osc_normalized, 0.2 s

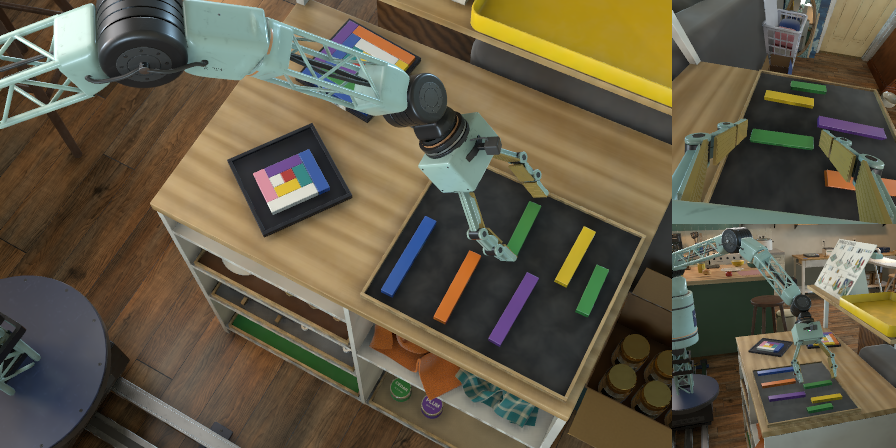R 676 -1004 828, 2 -67 -75, -100 -4 0, 136. Base. Camera -67 -1173 2293, 35 29 -89, 51 -86 -8

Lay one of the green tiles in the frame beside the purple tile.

[0.002, -0.022, -0.055, 0.000, 0.000, 0.000, -0.55, 0.000, 0.000, 0.000]
